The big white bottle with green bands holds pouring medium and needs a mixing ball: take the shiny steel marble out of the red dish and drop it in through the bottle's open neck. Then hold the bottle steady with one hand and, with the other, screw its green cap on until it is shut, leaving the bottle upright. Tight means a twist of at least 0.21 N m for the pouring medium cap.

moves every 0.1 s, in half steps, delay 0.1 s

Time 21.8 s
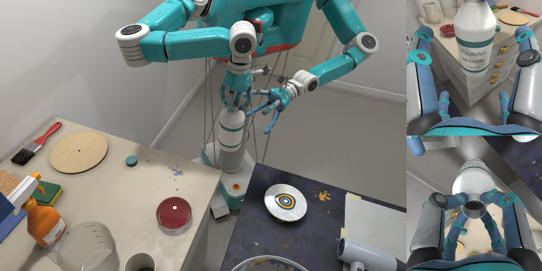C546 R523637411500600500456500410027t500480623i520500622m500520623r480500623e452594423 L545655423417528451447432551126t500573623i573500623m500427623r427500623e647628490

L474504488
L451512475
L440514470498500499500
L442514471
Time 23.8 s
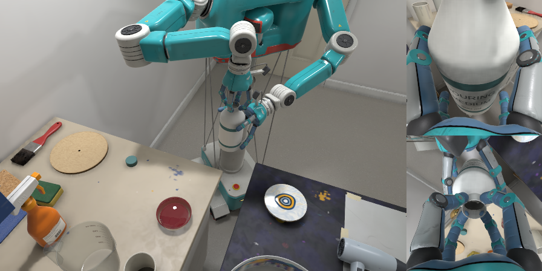C546 R523637411500600500456500410027t500480623i520500622m500520623r480500623e452594423 L524662411417527451447432551126t500573623i573500623m500427623r427500623e622623479

Lt500495500i495500500m500505500r505500500
Lt500496500i496500500m500504500r504500500
Lt500497500i496500500m500504500r504500500
Rm499468479 Lt500497500i496500500m500504500r504500500
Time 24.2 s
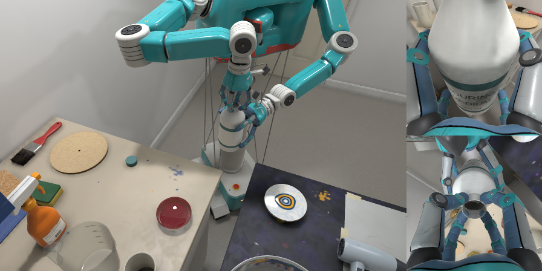C546 R523637411500600500456500410027t500480623i520500622m500520623r480500623e452594423 L524662411417527451447432551119t500566623i566500623m500434623r434500623e622623479

Rm499468479 Lt500497500i496500500m500504500r504500500
Rm499468479 Lt500497500i496500500m500504500r504500500
Rm499468479 Lt500497500i501500500m500504500r504500500
Rm499468479 Lt500502500m500504500r499500500
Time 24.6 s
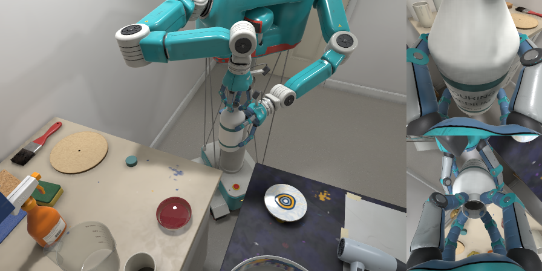C546 R523637411500600500456500410027t500480623i520500622m500520623r480500623e452594423 L524662411417527451447432551111t500563623i563500623m500439623r438500623e622623479

Rm499468479 Lt500494501i489500501m500510501r510500501
Rm499468479 Lt500483502i472500501m500525501r525500501
Rm499468479 Lt500472500i459500497m500538497r540500497
Rm499468479 Lt500473499i460500496m500540496r541500496
